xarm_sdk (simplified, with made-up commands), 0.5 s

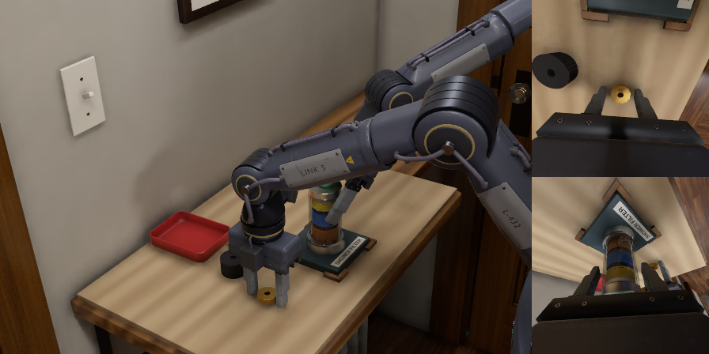R 512 107 971, 38 33 -86, -66 75 0, 72. L 545 274 887, 0 0 -100, -99 11 0, 48. Camera 92 1058 1627, 43 -76 -50, -88 -47 -5
right.set_servo_cartesian([511.9, 106.8, 970.6, -180.0, 30.1, -138.5])
right.set_gripper_position(556)
left.set_servo_cartesian([545.1, 274.3, 886.8, -180.0, 0.1, -96.5])
left.set_gripper_position(374)

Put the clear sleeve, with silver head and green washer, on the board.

right.set_servo_cartesian([512.0, 106.5, 970.9, -180.0, 30.2, -138.5])
right.set_gripper_position(410)
left.set_servo_cartesian([544.8, 274.6, 897.9, -179.9, 0.1, -96.5])
